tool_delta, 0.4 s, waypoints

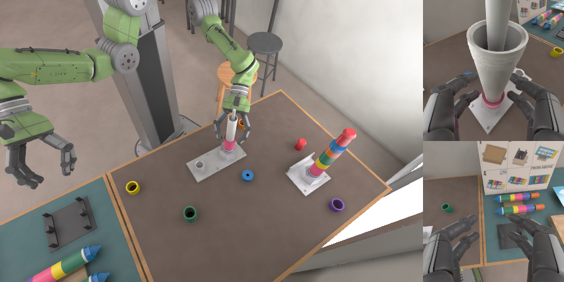R -373 486 226, 30 74 -60, -89 0 -45, 53, tips 18 -35 146, 18 35 146, -18 35 146, -18 -35 147. L 72 631 431, -18 63 -76, -97 0 23, 54, tips 18 35 147, 18 -35 146, -18 -34 146, -18 34 146. Camera 747, 1 83 55, 100 -1 0

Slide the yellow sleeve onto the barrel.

R496497503501500499501t500500500i500501500m500501500r500500500 L500500494500500500501t500500500i500500500r500501500
